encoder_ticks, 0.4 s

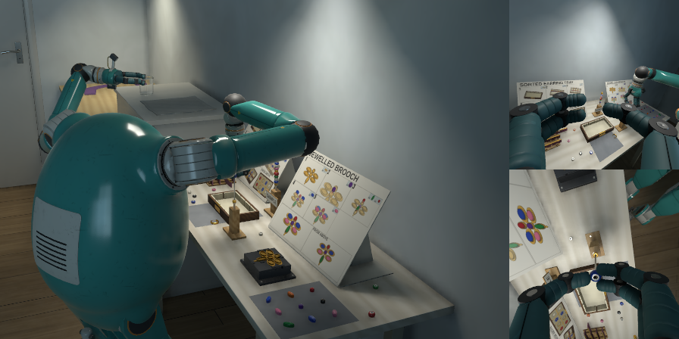R joints 90 43 -65 105 -89 96 123, 411 -55 198, 1 0 -100, -75 66 -1, 6, tips 0 -13 129, 12 11 131, -12 10 130. L joints 34 61 30 80 -56 88 -131, 471 410 436, 47 -88 -8, -88 -47 11, 21, tips 0 20 129, 12 -18 130, -12 -18 130. Torso joints 483. Base. Camera -928 -1116 846, 76 56 -34, 60 -80 2
3076,2534,1309,3248,1039,3140,3447,6,0,-13,129,12,11,131,-12,10,130,2441,2741,2386,2954,1409,3047,561,21,0,20,129,12,-18,130,-12,-18,130,483,0,0,2048

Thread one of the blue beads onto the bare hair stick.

3063,2531,1299,3250,1023,3129,3447,4,0,-11,129,12,9,130,-12,9,130,2441,2741,2385,2954,1409,3047,561,21,0,20,129,12,-18,131,-12,-18,131,483,0,0,2048
